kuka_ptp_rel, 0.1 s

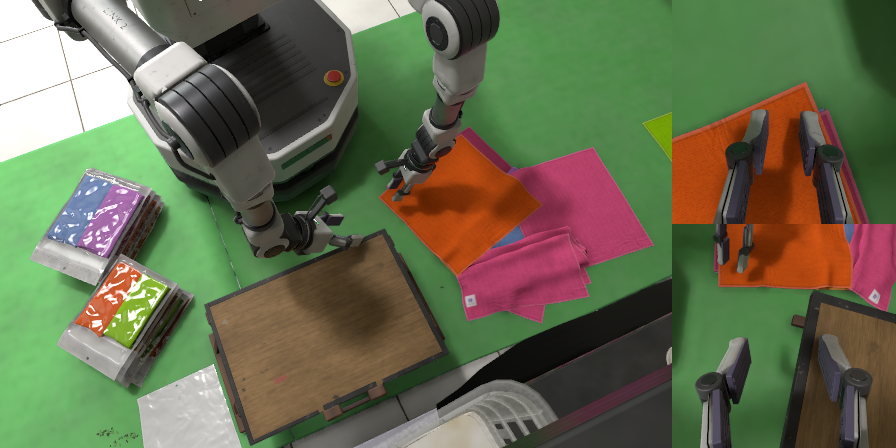R joints 98 -8 99 107 -46 -16, 494 -47 235, 11 70 -71, 98 4 18, 55. L joints 80 -3 83 80 -18 -9, 424 157 68, -12 -31 -94, -93 36 0, 25. Torso joints 166. Camera 822 -259 1166, -35 20 -92, 58 81 -4

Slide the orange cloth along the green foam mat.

R: PTP_REL {A1 0.06, A2 0.27, A3 2.34, A4 2.02, A5 -0.16, A6 -1.57}
R: GRIP(36.9)
L: PTP_REL {A1 -0.64, A2 0.07, A3 0.03, A4 5.08, A5 -0.62, A6 -1.71}
L: GRIP(19.9)
